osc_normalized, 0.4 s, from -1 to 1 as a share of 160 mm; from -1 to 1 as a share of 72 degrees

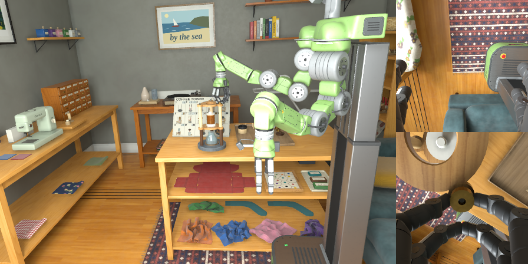R 519 -356 310, 0 0 -100, -78 -62 0, 20, tips 18 -18 146, 18 18 146, -18 4 140, -18 -5 140. L 326 475 218, 1 0 -100, 0 -100 0, 126, tips 18 74 147, 18 -74 147, -18 -74 147, -18 74 147. Base. Camera 394 1386 685, 15 -94 -31, -99 -14 -5

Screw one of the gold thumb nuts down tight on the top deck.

[0.086, 0.016, -0.004, 0.002, 0.003, -0.650, 0.92, 0.000, 0.000, 0.000, 0.000, 0.000, 0.000, 0.000, 0.000, 0.000, 0.000, 0.000, 0.000, 0.000, 0.000, 0.000, 0.000, 0.000, 0.000, -1.00, 0.000, 0.000, 0.000, 0.000, 0.000, 0.000, 0.000, 0.000, 0.000, 0.000, 0.000, 0.000, 0.000, 0.000, 0.000]
